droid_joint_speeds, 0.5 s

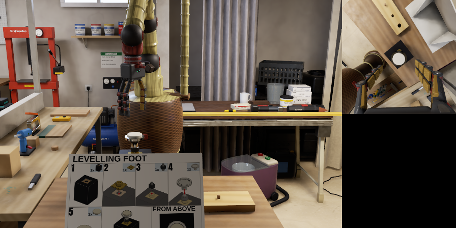R joints -8 20 22 80 0 58 121, 658 90 345, -1 0 -100, 92 -38 -1, 100. Torso joints 412. Camera 1952 456 666, -96 -16 -25, -17 99 0

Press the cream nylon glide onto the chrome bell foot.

done
